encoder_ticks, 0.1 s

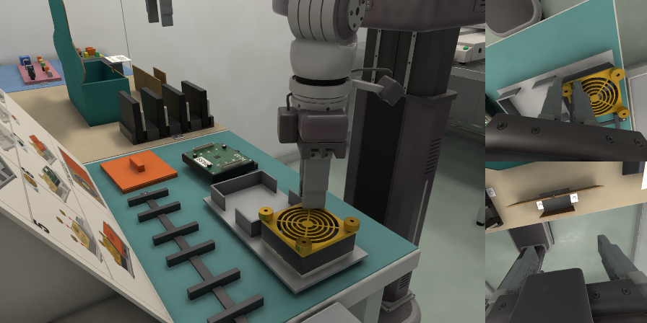R joints 43 9 44 91 0 35 -43, 322 -432 1060, 0 0 -100, 0 -100 0, 94. L joints 18 36 42 87 1 16 -50, 403 297 913, -1 -1 -100, 52 86 -1, 17. Torso joints 839. Base. Camera 699 618 1173, -46 -77 -45, -85 52 -2
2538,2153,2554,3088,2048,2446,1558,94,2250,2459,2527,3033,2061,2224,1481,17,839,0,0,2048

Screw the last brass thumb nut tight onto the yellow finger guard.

2538,2153,2554,3088,2048,2445,1558,94,2250,2454,2532,3031,2064,2224,1164,0,840,0,0,2048
